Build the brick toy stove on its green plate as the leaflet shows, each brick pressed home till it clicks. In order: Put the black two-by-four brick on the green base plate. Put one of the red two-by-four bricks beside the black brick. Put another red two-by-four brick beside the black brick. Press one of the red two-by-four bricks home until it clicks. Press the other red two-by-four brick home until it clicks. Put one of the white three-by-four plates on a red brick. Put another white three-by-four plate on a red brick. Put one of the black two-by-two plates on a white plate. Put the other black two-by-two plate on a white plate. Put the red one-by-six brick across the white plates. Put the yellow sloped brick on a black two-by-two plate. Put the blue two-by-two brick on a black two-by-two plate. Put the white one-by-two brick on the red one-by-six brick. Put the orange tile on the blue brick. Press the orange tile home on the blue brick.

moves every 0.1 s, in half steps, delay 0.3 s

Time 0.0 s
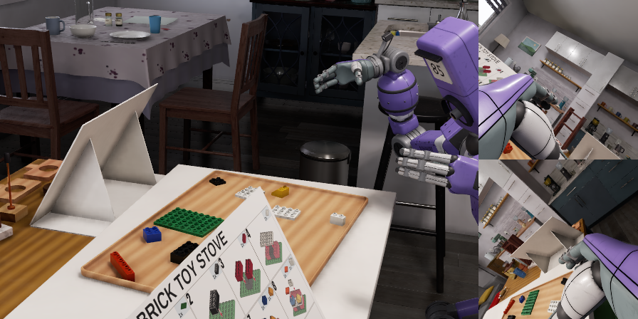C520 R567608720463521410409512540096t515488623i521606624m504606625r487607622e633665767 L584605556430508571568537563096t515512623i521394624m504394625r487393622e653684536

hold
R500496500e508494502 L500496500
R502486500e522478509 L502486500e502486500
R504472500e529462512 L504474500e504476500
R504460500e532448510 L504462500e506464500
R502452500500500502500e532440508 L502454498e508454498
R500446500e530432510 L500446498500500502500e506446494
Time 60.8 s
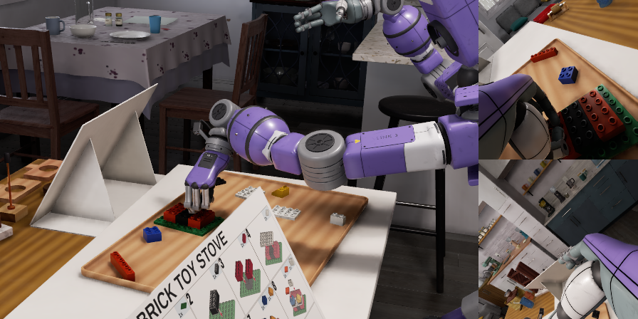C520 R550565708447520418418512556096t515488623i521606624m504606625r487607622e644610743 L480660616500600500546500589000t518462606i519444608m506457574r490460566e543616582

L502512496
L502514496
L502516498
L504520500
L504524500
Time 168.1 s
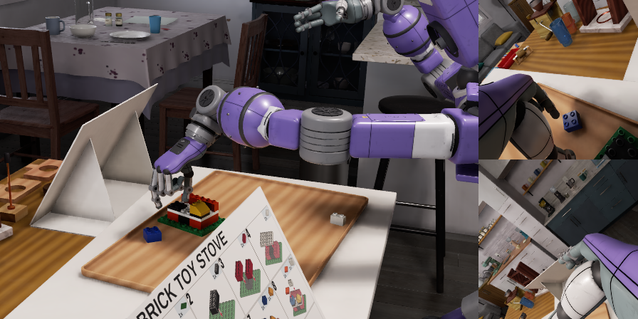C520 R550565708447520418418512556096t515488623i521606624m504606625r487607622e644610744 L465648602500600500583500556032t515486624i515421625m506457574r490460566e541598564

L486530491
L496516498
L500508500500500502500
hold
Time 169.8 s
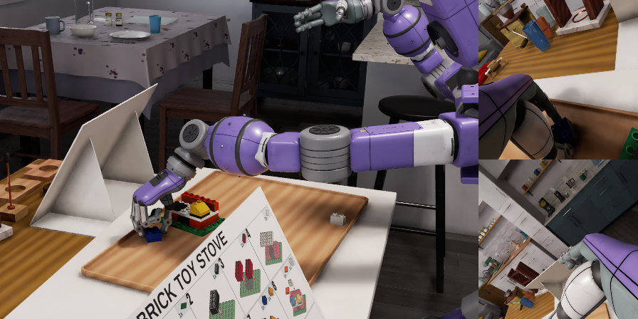C520 R550565708447520418418512556096t515488623i521606624m504606625r487607622e644610744 L456662597500600500592500539019t515477624i515431625m506457574r490460566e541606564

Lt501486496i502515495m500500497r500500497
L500494498t501483496i502516495m500500497
L500484498t502481495i503517495m500500497r500500497
L500474500m500500497r500500497e500480496
L500472502m500500497
L500474502m500500497r500499497
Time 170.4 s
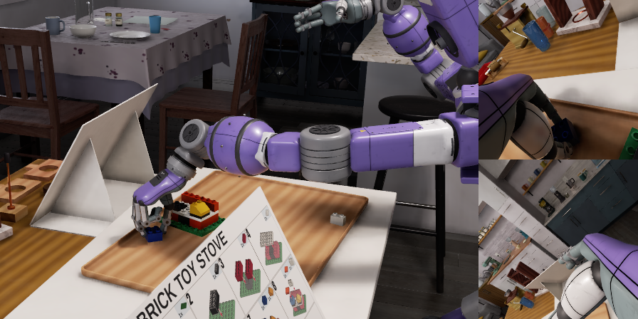C520 R549565708447520418418512556096t515488623i521606624m504606625r487607622e644610744 L456662597500600500592500539015t515476624i515435625m506457572r490460563e541605563

L502482500
L500488500m500500497r500499497
hold
Lt502483496m500500497r500499498
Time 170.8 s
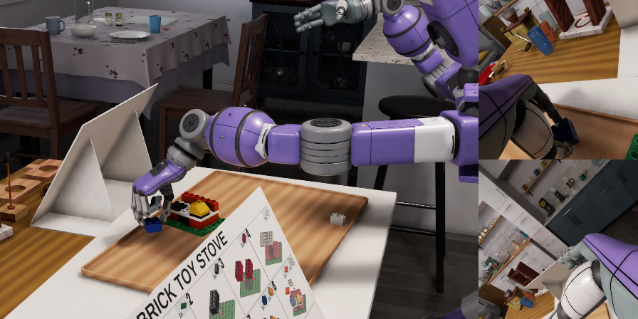C520 R550565708447520418418512556096t515488623i521606624m504606625r487607622e644610744 L456656597500600500592500540015t515475624i516434625m506457568r490460560e541602563

hold
hold
L502494504502506500500m500498499r500499499
L504488508502512500500
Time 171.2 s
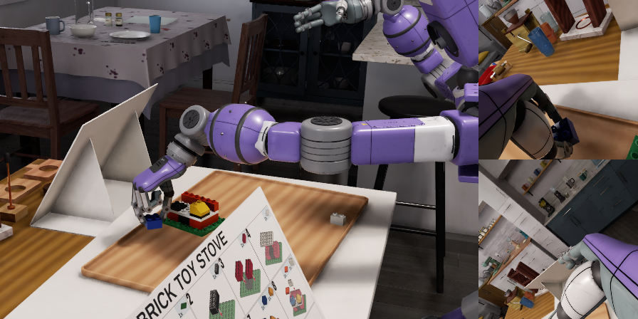C520 R550565708447520418418512556096t515488623i521606624m504606625r487607622e644610744 L456655597500600500592500540015t515475624i516434625m506457564r490458557e541601563

L507486514500516500500
L509488521500522500500
L511488525500528500500
L513488527500532500500
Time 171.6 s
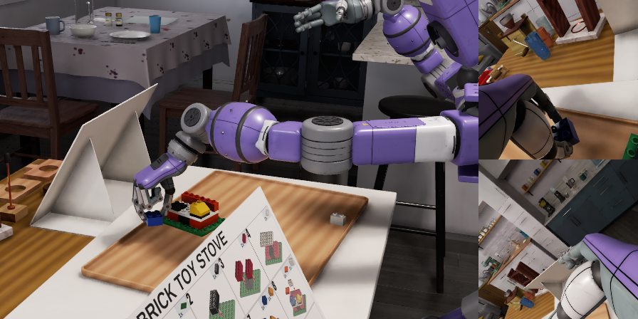C520 R550565708447520418418512556096t515488623i521606624m504606625r487607622e644610744 L457653598500600500594500534016t515475624i516434625m506455563r490457556e541601561

L514490529500534500500
L512490529500534500500
L512492529500534500500
L512492529500534500500e505494488
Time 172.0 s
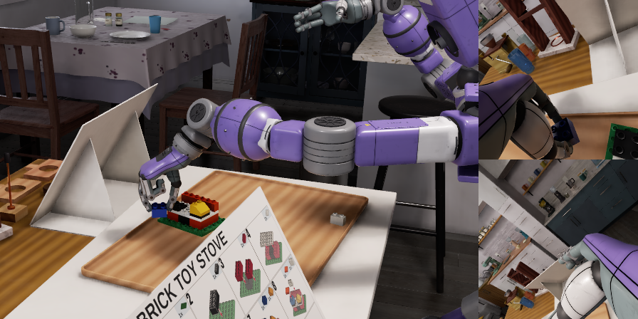C520 R550565708447520418418512556096t515488623i521606624m504606625r487607622e644610744 L459650604500600500599500513016t515475624i516434625m506455563r490457556e542600558

L512494529500534500500e505494490
L512494529500534500500e504498492
L514494529502534500500
L513494527502532500500
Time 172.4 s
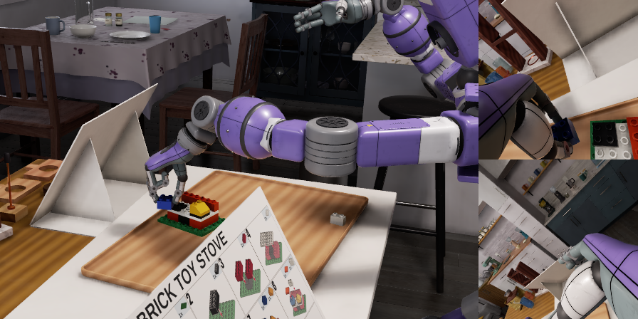C520 R550565708447520418418512556096t515488623i521606624m504606625r487607622e644610744 L462648610499600499599501487016t515475624i516434625m506455563r490457556e543600556

L512498529500534500500t503482496i501517495
L512500529500532500500
L511506523500526500500
L509512519502520500500
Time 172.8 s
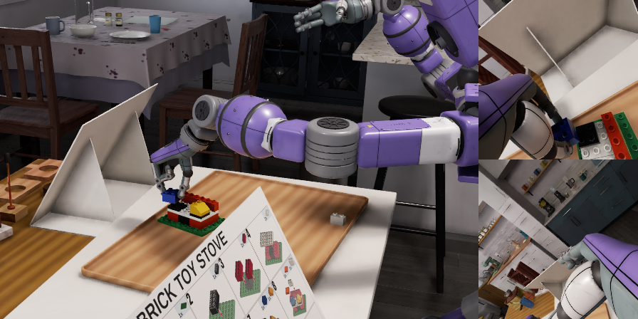C520 R550565708447520418418512556096t515488623i521606624m504606625r487607622e644610744 L465647616499600500592501462016t515475624i516434625m506455563r490457556e543600555

L505514510502512500500
L502514502
Lt500483495
hold
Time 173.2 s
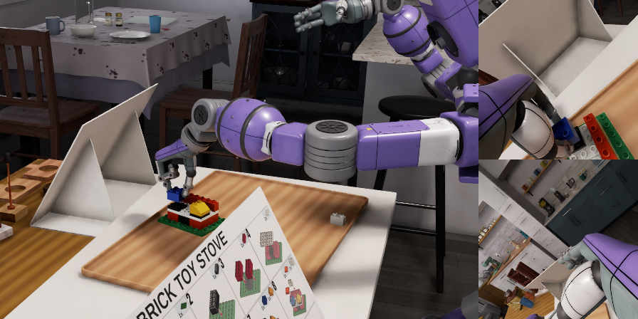C520 R550565708447520418418512556096t515488623i521606624m504606625r487607622e644610744 L467649621499600500584501446016t517475625i515434626m506455563r490457556e543602556

hold
L498500500500510500500
L498502498500518500500
L500502498500514500500
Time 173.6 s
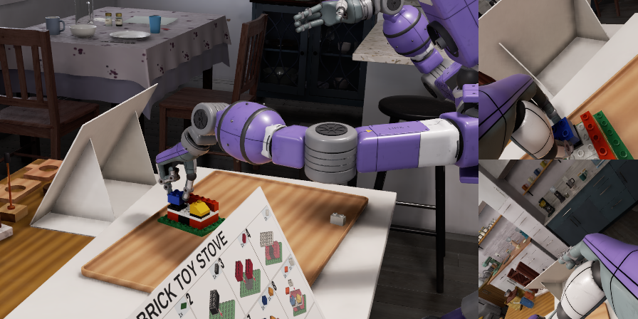C520 R550565708447520418418512556096t515488623i521606624m504606625r487607622e644610744 L468650621499600500583501445016t516475624i515434626m506455563r490457556e543603556

L500502500
L500504500
L500508500
L500508500
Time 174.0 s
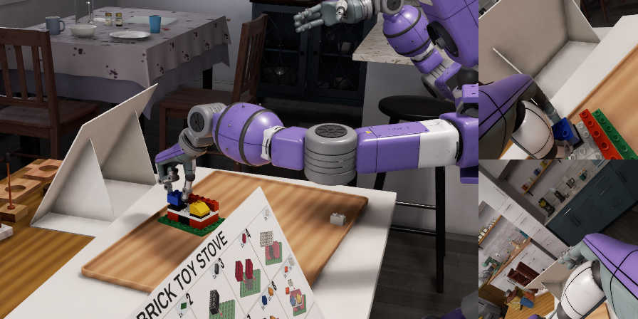C520 R549565708447521418418512556096t515488623i521606624m504606625r487607622e644610744 L467651621499600500578501438016t516475624i515434626m506455563r490457556e543603556

L500506500
hold
Lt499484495i503518494
hold
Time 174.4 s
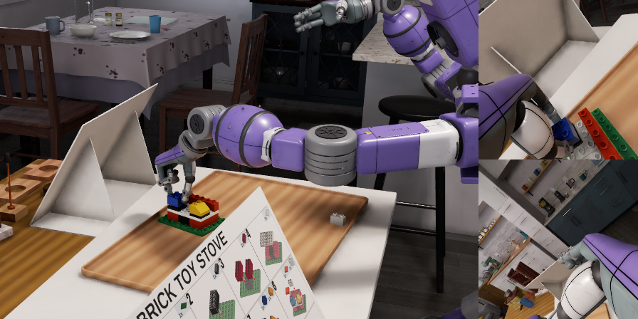C520 R550565708447520418418512556096t515488623i521606624m504606625r487607622e644610744 L467652621499600500578501438016t516474624i515434626m506455563r490457556e543604556

hold
L500500498
L500496498
L500494500500498500500
L502496502500496500500
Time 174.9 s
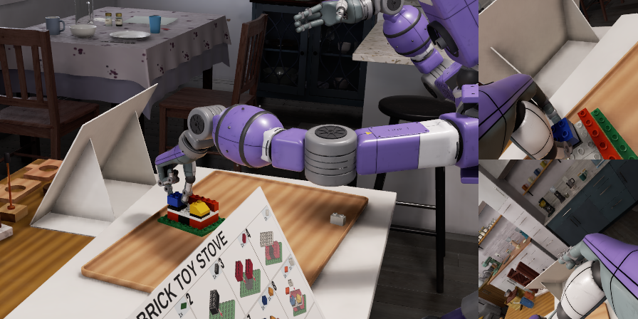C520 R550565708447520418418512556096t515488623i521606624m504606625r487607622e644610744 L467652621499600500578501438016t515475624i515434625m506455563r490457556e543604556

L502502500
L500506500
L500506500
L500504500
